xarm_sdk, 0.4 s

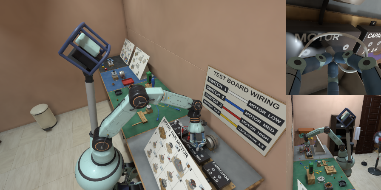R 511 -202 88, -11 -51 -85, -18 -83 52, 6, tips 0 -11 145, 10 4 145, -9 5 145. Base. Camera 101 -639 899, 18 78 -59, 95 -29 -9
arm.set_servo_cartesian([511.3, -202.0, 88.2, 148.6, -0.2, -12.3])
arm.set_gripper_position(33)
arm.move_thumb(0.0, -11.2, 145.4)
arm.move_index(9.9, 4.1, 145.5)
arm.move_middle(-9.3, 4.5, 145.0)
base.move(0.0, 0.0, 0.0)

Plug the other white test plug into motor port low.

arm.set_servo_cartesian([511.1, -202.2, 87.7, 148.6, -0.2, -12.3])
arm.set_gripper_position(140)
arm.move_thumb(0.0, -20.6, 146.6)
arm.move_index(17.1, 10.3, 146.6)
arm.move_middle(-17.8, 10.8, 147.0)
